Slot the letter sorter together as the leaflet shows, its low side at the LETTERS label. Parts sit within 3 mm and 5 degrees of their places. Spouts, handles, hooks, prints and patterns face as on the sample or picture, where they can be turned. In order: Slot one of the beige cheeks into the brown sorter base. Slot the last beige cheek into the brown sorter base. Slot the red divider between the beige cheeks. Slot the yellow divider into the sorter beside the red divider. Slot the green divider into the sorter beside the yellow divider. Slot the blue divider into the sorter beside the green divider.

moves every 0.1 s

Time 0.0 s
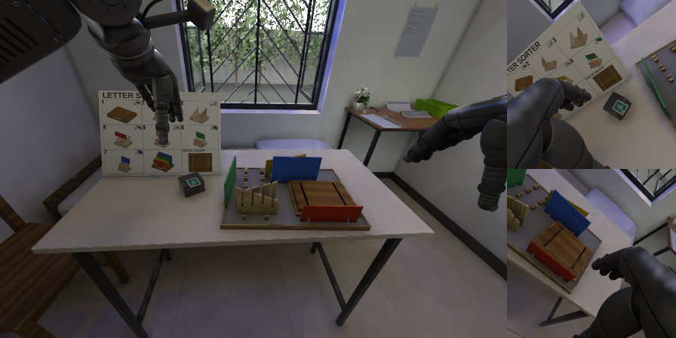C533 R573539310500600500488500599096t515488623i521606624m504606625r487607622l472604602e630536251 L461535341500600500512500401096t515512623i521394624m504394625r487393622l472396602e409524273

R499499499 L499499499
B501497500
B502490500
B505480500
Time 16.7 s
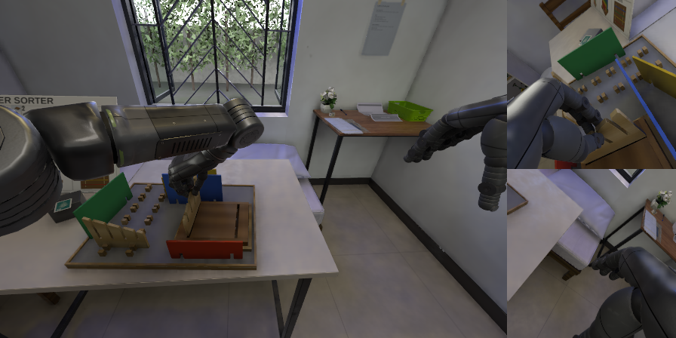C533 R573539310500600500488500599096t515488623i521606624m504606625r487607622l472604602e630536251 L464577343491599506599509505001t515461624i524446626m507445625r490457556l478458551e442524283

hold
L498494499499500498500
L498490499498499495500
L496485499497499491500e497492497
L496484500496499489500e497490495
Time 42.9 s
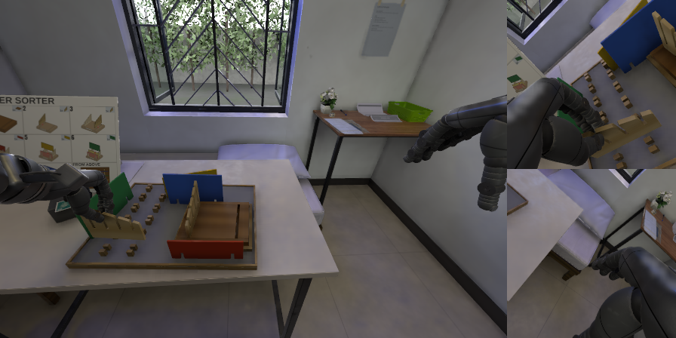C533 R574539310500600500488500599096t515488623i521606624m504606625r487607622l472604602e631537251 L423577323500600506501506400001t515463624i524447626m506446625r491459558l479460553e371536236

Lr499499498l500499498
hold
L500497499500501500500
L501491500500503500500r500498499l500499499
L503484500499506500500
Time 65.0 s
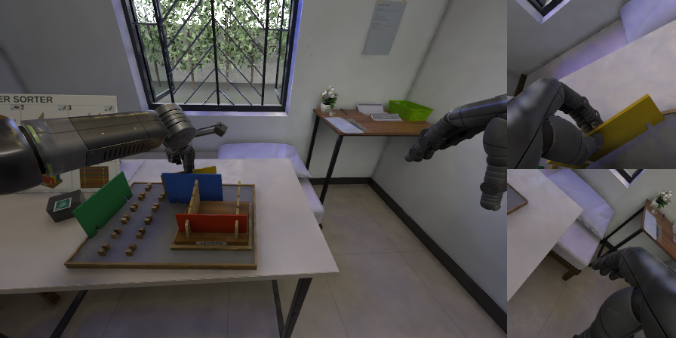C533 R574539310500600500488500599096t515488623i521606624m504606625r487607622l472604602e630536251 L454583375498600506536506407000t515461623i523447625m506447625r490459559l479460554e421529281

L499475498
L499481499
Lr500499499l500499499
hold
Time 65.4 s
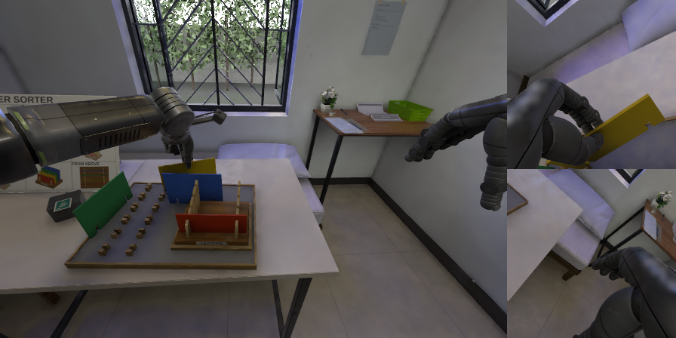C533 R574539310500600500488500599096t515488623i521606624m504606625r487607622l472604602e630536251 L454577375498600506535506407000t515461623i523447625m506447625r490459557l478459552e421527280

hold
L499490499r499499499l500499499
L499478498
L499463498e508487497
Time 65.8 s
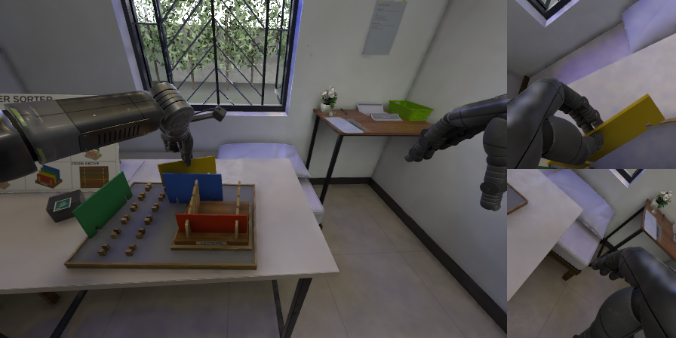C533 R574539310500600500488500599096t515488623i521606624m504606625r487607622l472604602e630536251 L454574375498600506535506407000t515461623i523447625m506447625r490458556l478458551e421526280

L500455497e512483497
L504450492500502500500e510480494
L510454483500505500500
L519471469501509500500
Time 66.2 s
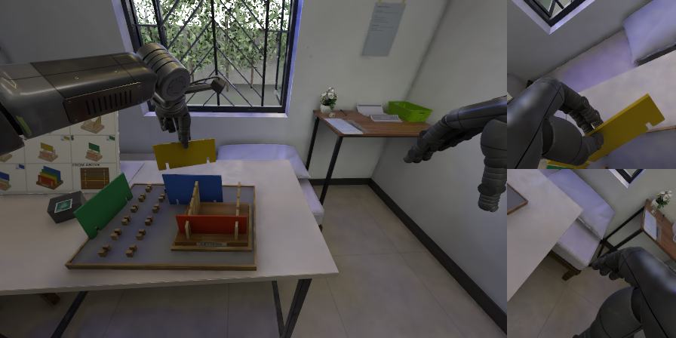C533 R574539310500600500488500599096t515488623i521606624m504606625r487607622l472604602e630537251 L455557372498600506533506406000t515461623i523447625m506447625r490458556l478458551e424519278

L526489457501512500500
L531499450501514500500e475485480
L532501448501514499500e479487481
L533502448501514499500e483489483
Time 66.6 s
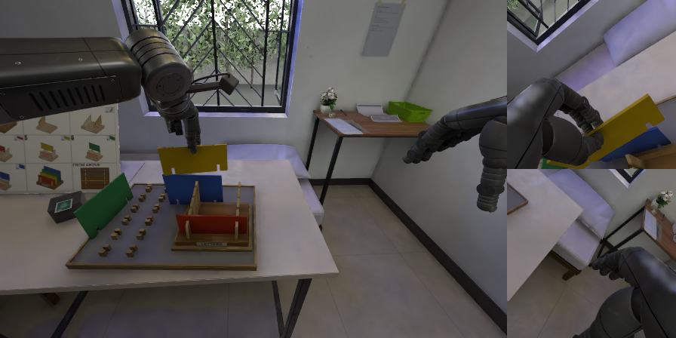C533 R574539310500600500488500599096t515488623i521606624m504606625r487607622l472604602e630536251 L467554355499600508516508402000t515461623i523447625m506447625r490458556l478458551e415513270

L532503450500514499500e486493487
L527507458500512499500e489496491
L520513467500510499500e491500495
L510519481
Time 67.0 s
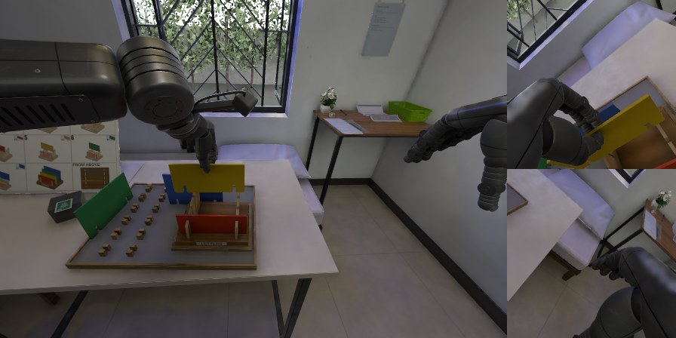C533 R574539310500600500488500599096t515488623i521606624m504606625r487607622l472604602e630536251 L478557339501600509500509400000t515461623i523447625m506447625r490458556l478458551e410511266

L504519492
L500513498
hold
hold
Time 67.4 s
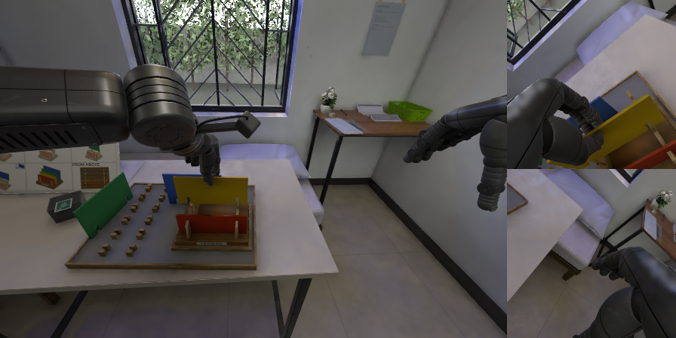C533 R574539310500600500488500599096t515488623i521606624m504606625r487607622l472604602e630536251 L479563337502600509499509400000t515461623i523447625m506447625r490458556l478458551e409513267

hold
hold
L499502499
L499506499
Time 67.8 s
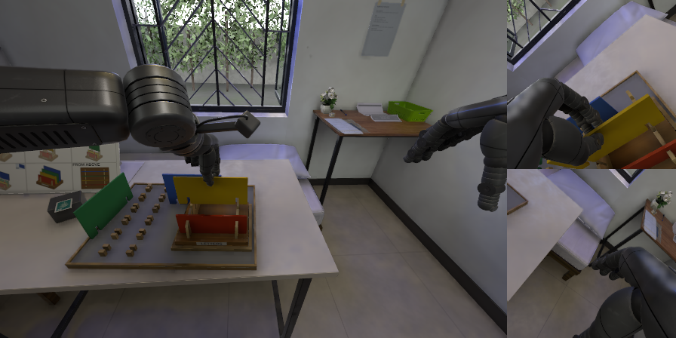C533 R574539310500600500488500599096t515488623i521606624m504606625r487607622l472604602e630536251 L479563337502600509499509400000t515461623i523447625m506447625r490458556l478458551e409513267

L499509499
L499509499
L499511499
L499511498
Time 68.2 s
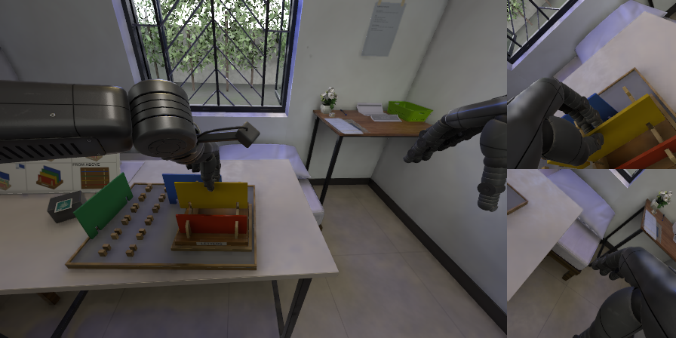C533 R574539310500600500488500599096t515488623i521606624m504606625r487607622l472604602e630536251 L479567337502600509499509400000t515461623i523447625m506447625r490458556l478458551e409514268

L499508498
L499504499
hold
hold
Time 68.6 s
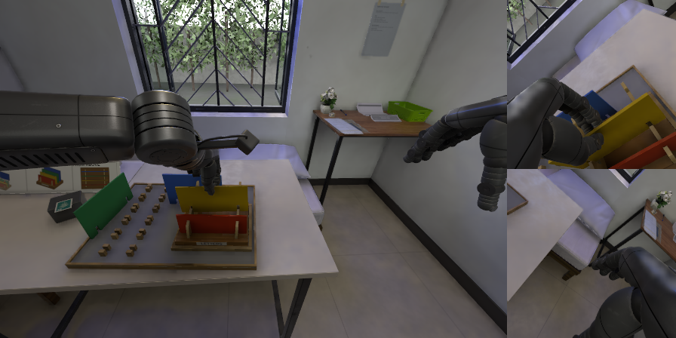C533 R574539310500600500488500599096t515488623i521606624m504606625r487607622l472604602e630536251 L479569337502600509499509400000t515461623i523447625m506447625r490458556l478458551e408515268

hold
L499504499500501501500
L499509499500501502500
L499513499
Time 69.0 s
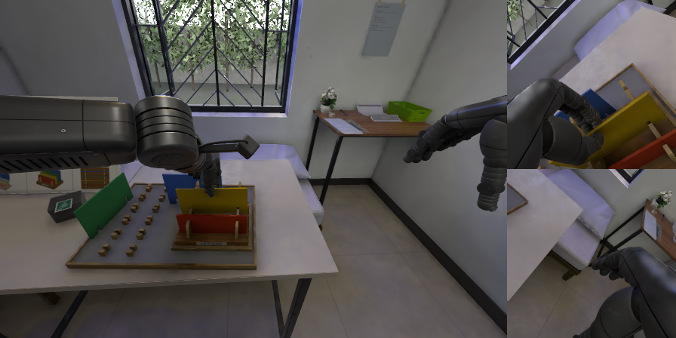C533 R574539310500600500488500599096t515488623i521606624m504606625r487607622l472604602e630536251 L479572337500600509498509400000t515461623i523447625m506447625r490458556l478458551e408516269

L500514499500500502500e505500503
L500513499e506501504
L500513499500500502500
L499514499
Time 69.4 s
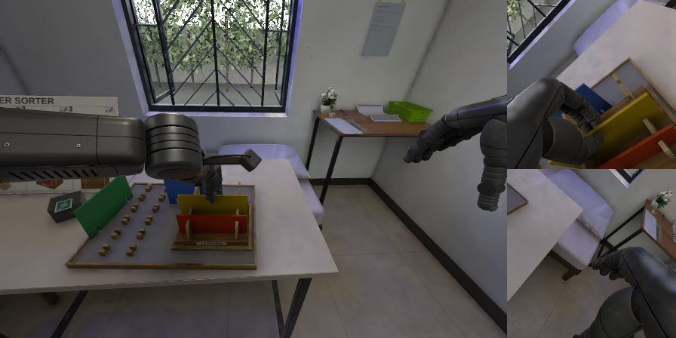C533 R574539310500600500488500599096t515488623i521606624m504606625r487607622l472604602e630536251 L479577337498600508498508400000t515461623i523447625m506447625r490458556l478458551e410516270

L498515499
L499513498
L500510498
hold
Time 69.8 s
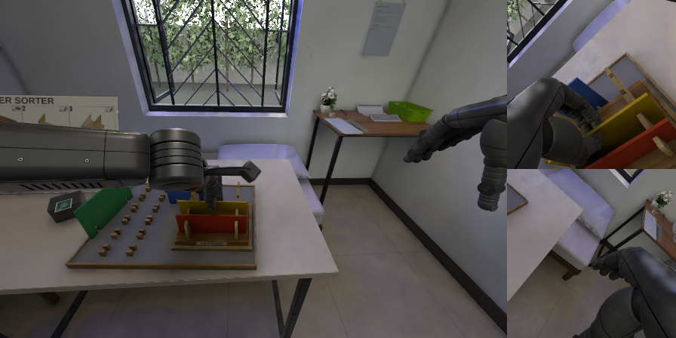C533 R574539310500600500488500599096t515488623i521606624m504606625r487607622l472604602e630536251 L479581337498600509498509400000t515461623i523447625m506447625r490458556l478458551e410519271

L499503499
L499503499
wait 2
L499502499t500493498i499503499m500503499
L499500499t500501500i500501500m500501500
L499499499i500499500m500499500
